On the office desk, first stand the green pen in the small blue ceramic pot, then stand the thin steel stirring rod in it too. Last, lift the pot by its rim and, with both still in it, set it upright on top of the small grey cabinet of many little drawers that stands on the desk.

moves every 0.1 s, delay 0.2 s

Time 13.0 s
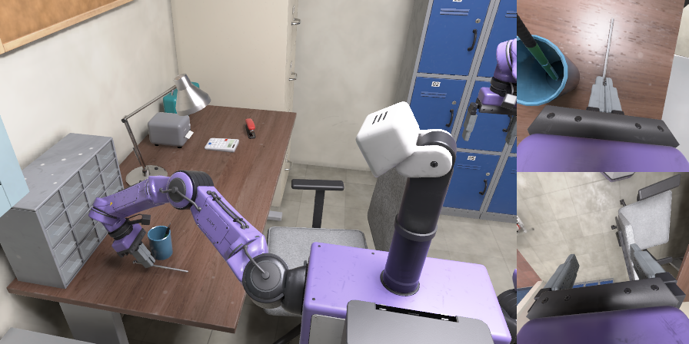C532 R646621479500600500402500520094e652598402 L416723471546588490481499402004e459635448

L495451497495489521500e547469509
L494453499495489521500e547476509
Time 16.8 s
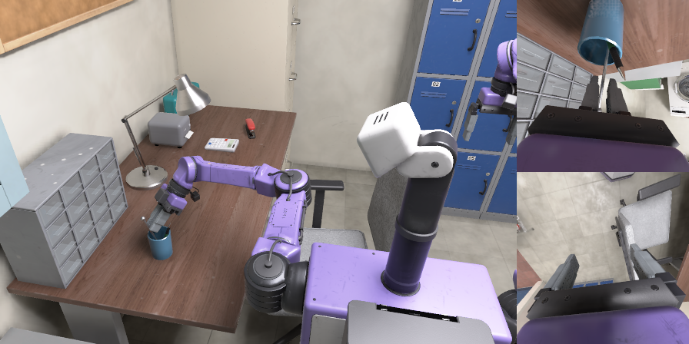C532 R647621479500600500402500520094e652598402 L417700485443573462555500416026e521650465

hold
L502492506499500502503
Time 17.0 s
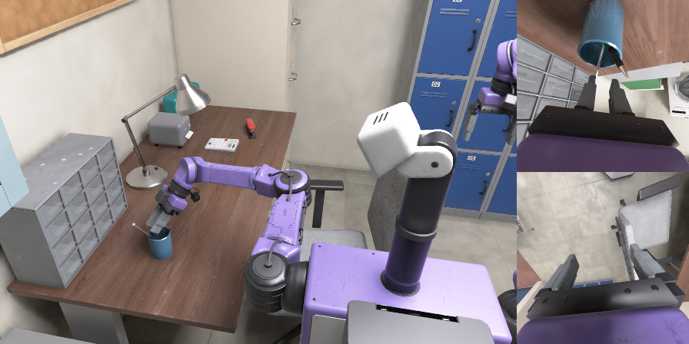C532 R647621479500600500402500520094e652598402 L417700485443572462555500416026e521650465

L502486514497500505500e499506501
L496490523495500507500e491515503
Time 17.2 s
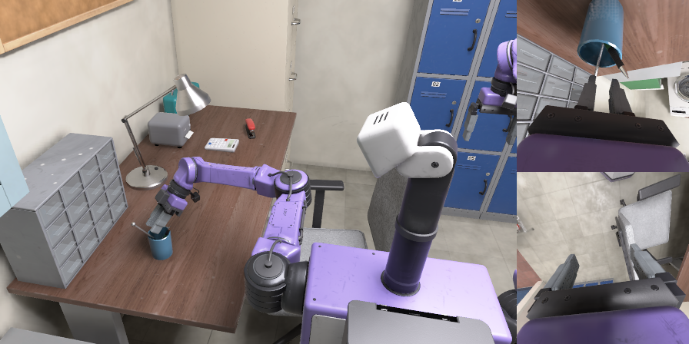C532 R647621479500600500402500520094e652598402 L417700485443572462555500417029e521650465

L488501527495500508500e481521505
L486515523496500506500
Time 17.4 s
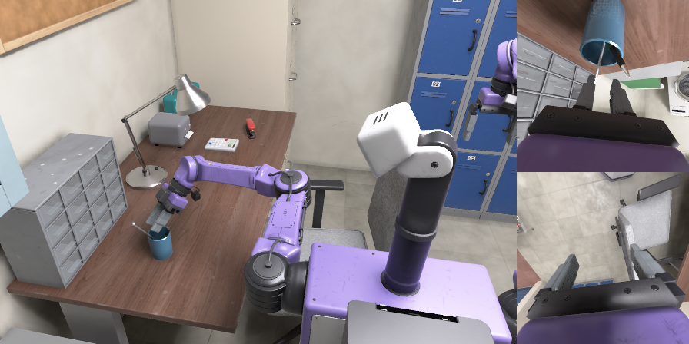C532 R647621479500600500402500520094e652598402 L418697487440570461555500417029e521651465

L488521516
L494518508
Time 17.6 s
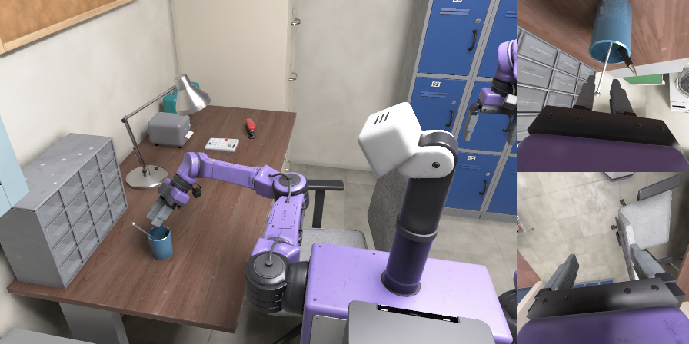C532 R647621479500600500402500520094e652598402 L417697490438567459555500417029e519653465

hold
hold
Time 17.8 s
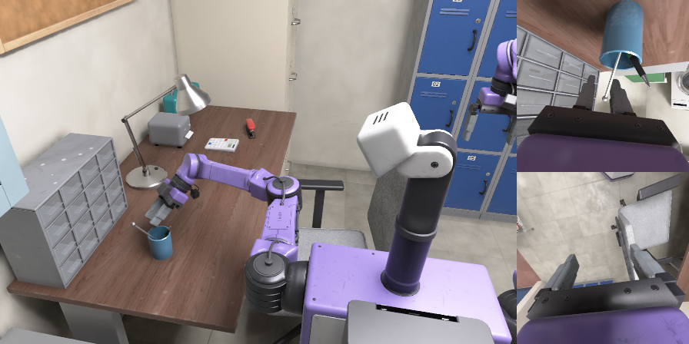C532 R646621480500600500402500520094e652598402 L414701494437564457555499417029e514657466

hold
hold
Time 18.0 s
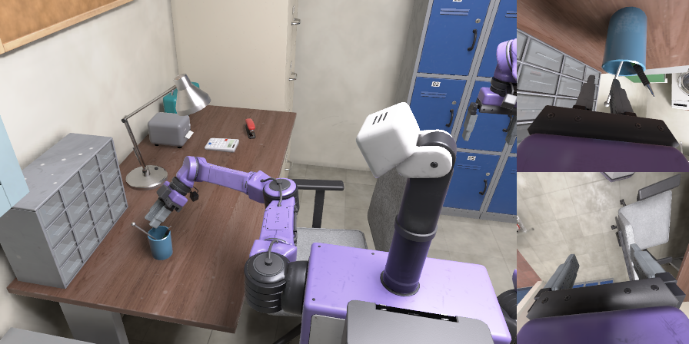C532 R647621479500600500402500520094e652598402 L414703495436564458555500417029e514658466

hold
L500510500
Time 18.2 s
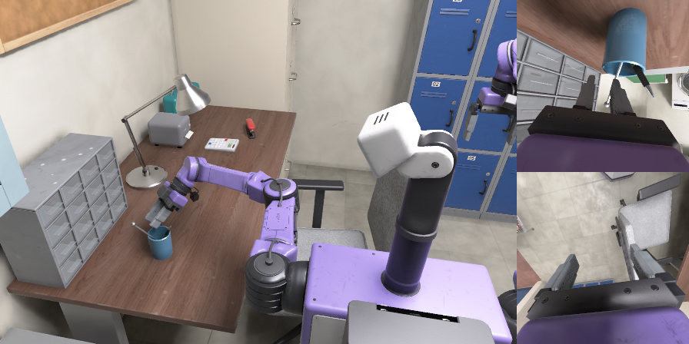C532 R647621479500600500402500520094e652598402 L414703495436564458555500417029e514658466

L500519500
L500525500
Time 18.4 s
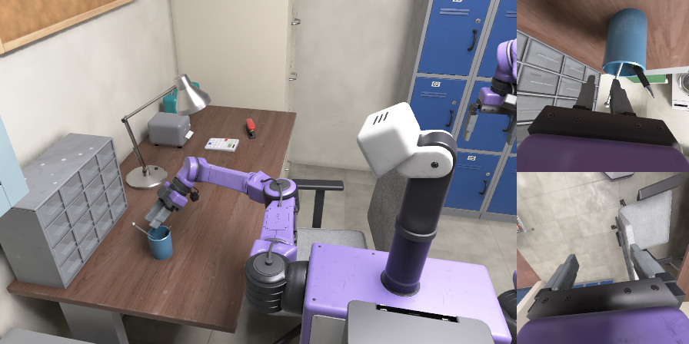C532 R647621479500600500402500520094e652598402 L414703495436564458555500416029e514658466

L500523500
L500515500
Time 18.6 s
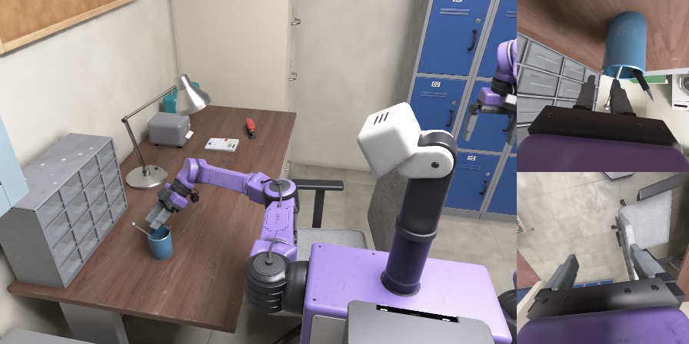C532 R647621479500600500402500520094e652598402 L414706495436564458555500417029e514660466

hold
hold
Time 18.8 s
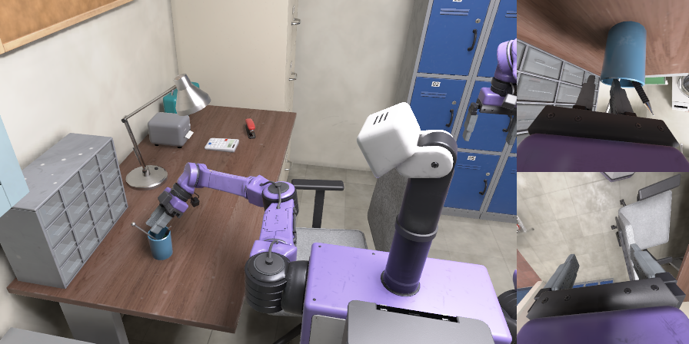C532 R647621479500600500402500520094e652598402 L414709495436564458555500417029e513661466

L500500500500500500471
L500500500
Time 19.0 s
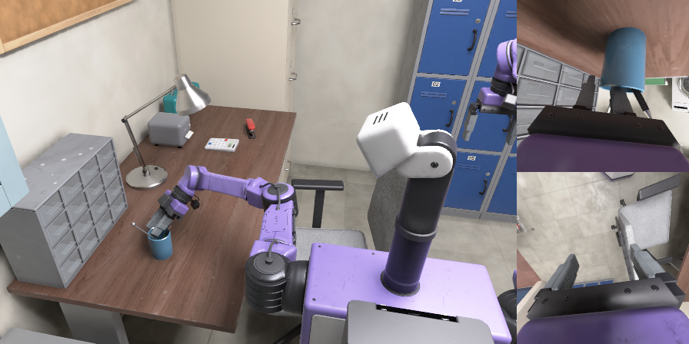C532 R647621479500600500402500520094e652598402 L414711495436564458555500417029e513661466

hold
hold
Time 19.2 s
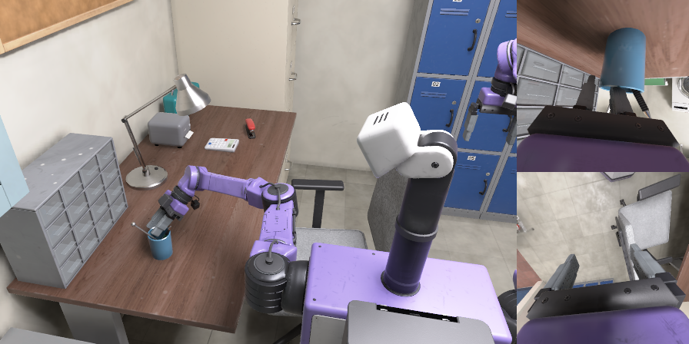C532 R647621479500600500402500520094e652598402 L414711495436564458555500417010e513661466

hold
hold
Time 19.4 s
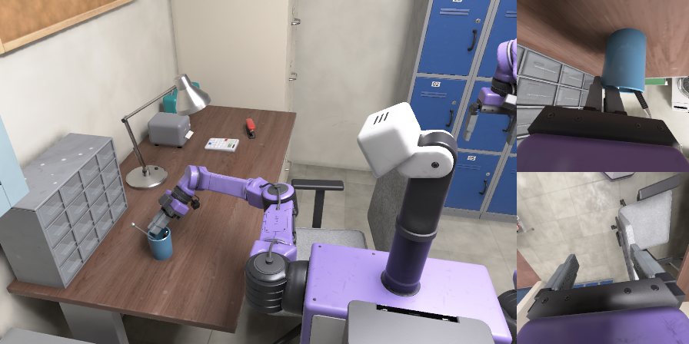C532 R647621479500600500402500520094e652598402 L414711495436564458555500417010e513662466

L499487500
L498473500500501500500
L495454500500503500500e506480499
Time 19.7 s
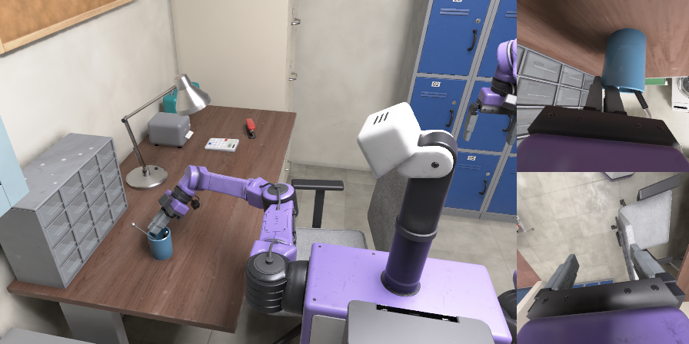C532 R647621479500600500402500520094e652598402 L414711495436564458555500417010e513661466

L494442499500506500500
L490433498500510500500
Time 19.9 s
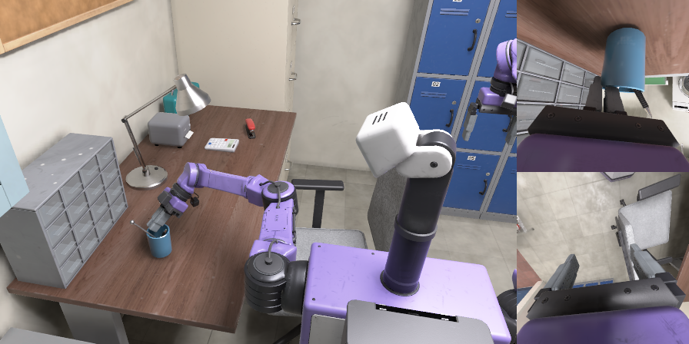C532 R646621480500600500402500520094e652598402 L413705495436564458554500416010e514658466

L486429498500514500500
L483428499500518500500e507464495
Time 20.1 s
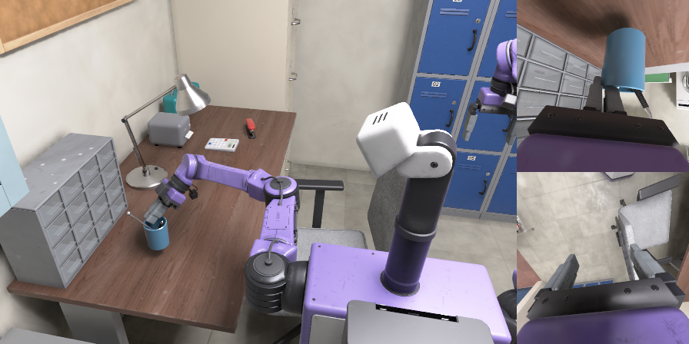C532 R647621480500600500402500520094e652598402 L412695495434565462550500413010e515653466

L480427498500520500500e505464493
L478427497500521501500
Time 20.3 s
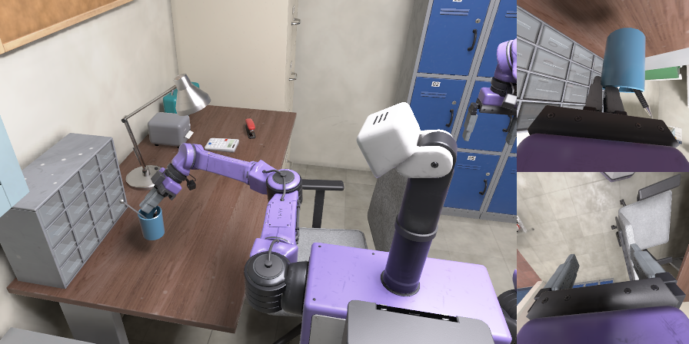C532 R647621480500600500402500520094e652598402 L409683495431565468542500409010e516647465

L477428497500521501500
L475429496499521501500
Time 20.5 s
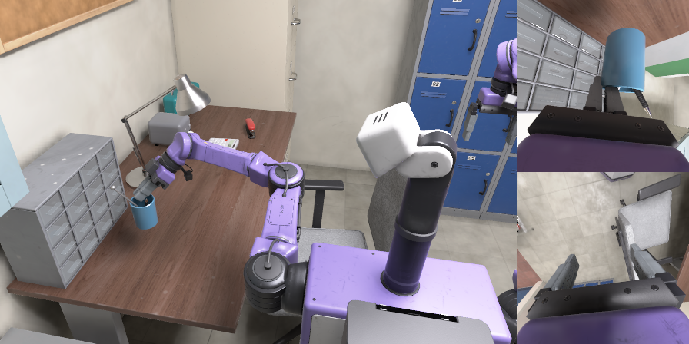C532 R647621480500600500402500520094e652598402 L405671495428565477531500405010e517641464

L473430495499521500500
L469432494500521500500e478454483
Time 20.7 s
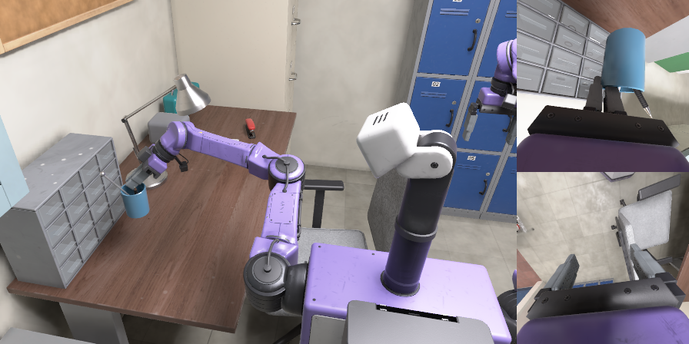C532 R647621480500600500402500520094e652598402 L401660494425565485519500402010e516634462

L466434493500521500500e472456481
L460438492500521501500
